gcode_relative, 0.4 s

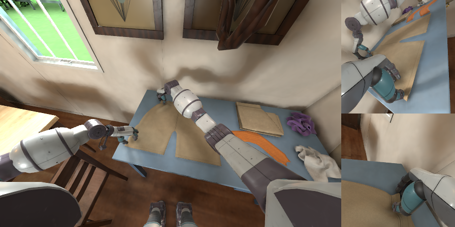R 803 74 821, 0 0 -100, 84 54 0, 35, tips 21 32 153, 30 88 155, 6 86 155. L 434 273 821, 0 0 -100, -54 84 0, 35, tips 21 -29 153, 30 -85 155, 6 -85 154. Base. Head 0 52. Camera 100 0 1542, 62 0 -79, 0 -100 0

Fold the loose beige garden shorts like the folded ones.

T1 G91 G1 X-0.3 Y0.3 Z1.0 A-0.1 B0.1 C0.0 S27.1
T1 M100 (thumb) 0.3 6.2 -1.2
T1 M100 (index) -0.5 -2.7 0.0
T1 M100 (middle) 0.1 -1.1 -1.0
T2 G91 G1 X0.6 Y0.3 Z-0.7 A0.0 B0.0 C0.0 S8.0
T2 M100 (thumb) 1.4 -18.7 -4.0
T2 M100 (index) -0.1 11.8 -3.1
T2 M100 (middle) 0.4 6.6 -2.7
